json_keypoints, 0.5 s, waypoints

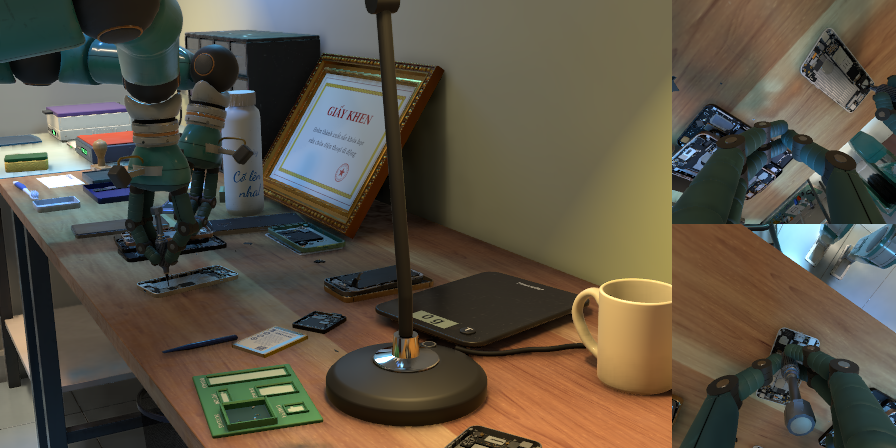R 491 -86 56, 1 -1 -100, -56 83 -1, 3, tips 0 -9 145, 12 9 146, -12 13 145. L 562 49 56, -29 -12 -95, -70 -65 29, 0, tips 0 6 145, 12 -4 146, -12 -3 146. Base. Camera 172 -1256 391, 43 87 -25, 90 -45 -2
{"right": {"points": [490.0, -85.6, 175.8, 497.4, -95.8, 55.9, 484.5, -76.8, 55.7], "thumb": [0.0, -9.3, 144.9], "index": [11.5, 8.8, 145.6], "middle": [-11.5, 12.9, 145.3]}, "left": {"points": [596.4, 62.4, 170.5, 555.1, 42.0, 59.2, 569.1, 55.1, 53.4], "thumb": [0.0, 5.7, 145.1], "index": [11.5, -3.9, 146.3], "middle": [-11.5, -3.2, 146.3]}, "base": [0.0, 0.0, 0.000]}

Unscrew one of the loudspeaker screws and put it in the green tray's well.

{"right": {"points": [490.0, -85.8, 174.1, 496.4, -94.8, 54.2, 485.1, -78.2, 54.0], "thumb": [0.0, 11.5, 134.0], "index": [11.5, -0.8, 141.7], "middle": [-11.5, -9.0, 134.4]}, "left": {"points": [595.4, 63.0, 170.1, 554.3, 41.6, 59.0, 568.2, 54.7, 53.1], "thumb": [0.0, 3.9, 144.4], "index": [11.5, -2.4, 145.4], "middle": [-11.5, -1.6, 145.9]}, "base": [0.5, 0.0, 0.000]}
